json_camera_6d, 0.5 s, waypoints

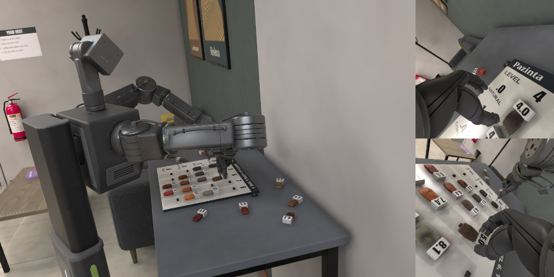R 62 142 1313, 11 94 31, -28 -27 92, 23, tips 13 21 104, 19 56 105, 5 56 105, -9 36 47, -18 35 43. L 2 75 1544, 11 94 32, 8 31 -95, 52, tips 13 -7 105, 19 -71 105, 5 -72 106, -9 -34 54, -18 -33 48. Base. Camera 602, -11 -94 -31
{"right": {"position": [0.062, 0.142, 1.313], "rotation": [-0.954, 0.188, -0.234, -0.279, -0.268, 0.922], "gripper": 0.023, "thumb": [0.013, 0.021, 0.104], "index": [0.019, 0.056, 0.105], "middle": [0.005, 0.056, 0.105], "ring": [-0.009, 0.036, 0.047], "little": [-0.018, 0.035, 0.043]}, "left": {"position": [0.002, 0.075, 1.544], "rotation": [0.990, -0.134, 0.042, 0.083, 0.312, -0.947], "gripper": 0.052, "thumb": [0.013, -0.007, 0.105], "index": [0.019, -0.071, 0.105], "middle": [0.005, -0.072, 0.106], "ring": [-0.009, -0.034, 0.054], "little": [-0.018, -0.033, 0.048]}, "base": [0.000, 0.000, 0.000]}

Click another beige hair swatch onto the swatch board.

{"right": {"position": [0.060, 0.111, 1.425], "rotation": [-0.963, 0.183, -0.196, -0.242, -0.278, 0.929], "gripper": 0.007, "thumb": [0.014, 0.043, 0.097], "index": [0.018, 0.044, 0.102], "middle": [0.005, 0.044, 0.101], "ring": [-0.009, 0.035, 0.047], "little": [-0.018, 0.035, 0.043]}, "left": {"position": [-0.119, 0.065, 1.627], "rotation": [0.981, -0.055, -0.184, -0.156, 0.329, -0.931], "gripper": 0.053, "thumb": [0.012, -0.007, 0.105], "index": [0.020, -0.072, 0.105], "middle": [0.005, -0.071, 0.106], "ring": [-0.009, -0.034, 0.055], "little": [-0.018, -0.033, 0.050]}, "base": [0.000, 0.000, 0.000]}
